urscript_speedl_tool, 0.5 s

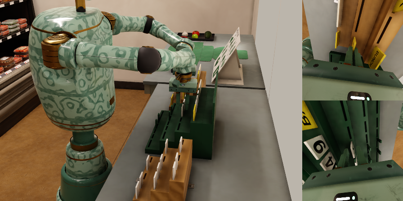R 124 626 1393, 0 100 0, -98 0 20, 24. L 158 662 1706, 0 100 1, 98 0 -21, 4. Base. Camera 778, -1 39 92, 100 1 0

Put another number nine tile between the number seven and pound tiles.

speedl(in_tool([0.079, -0.007, -0.086, 0.00, 0.00, 0.00]), a=5) # right
rq_move(200) # right
speedl(in_tool([-0.065, 0.007, -0.134, 0.00, 0.00, 0.00]), a=5) # left
rq_move(255) # left
set_base([0.000, 0.000, 0.000])
